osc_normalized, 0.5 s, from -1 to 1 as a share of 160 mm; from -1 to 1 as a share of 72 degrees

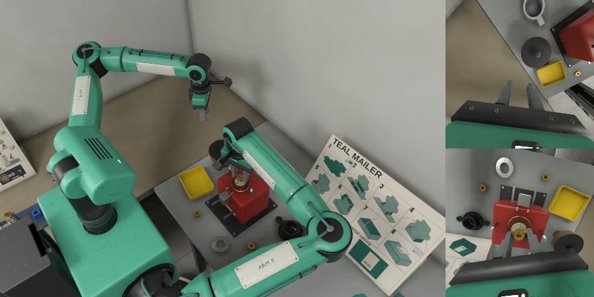R 488 26 176, 0 -1 -100, -35 93 -1, 31. L 538 297 221, 0 0 -100, -70 -71 0, 32. Base. Camera 62 -536 1142, 36 55 -76, 80 -59 -5

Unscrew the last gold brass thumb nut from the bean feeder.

[0.002, -0.005, 0.000, 0.001, 0.000, -0.824, 0.43, 0.000, 0.000, 0.000, 0.000, 0.000, 0.000, 0.42, 0.000, 0.000, 0.000]
